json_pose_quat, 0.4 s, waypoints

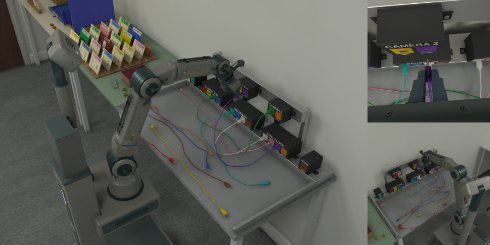R 661 -23 228, 50 0 -87, 2 -100 1, 9. Base. Camera -366 -1210 1279, 41 67 -62, 84 -54 -2
{"arm": {"position": [0.661, -0.023, 0.228], "rotation": [0.004, 0.967, 0.011, 0.256], "gripper": 0.009}, "base": [0.000, 0.000, 0.000]}

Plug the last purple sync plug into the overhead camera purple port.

{"arm": {"position": [0.663, -0.023, 0.228], "rotation": [0.004, 0.966, 0.011, 0.257], "gripper": 0.000}}
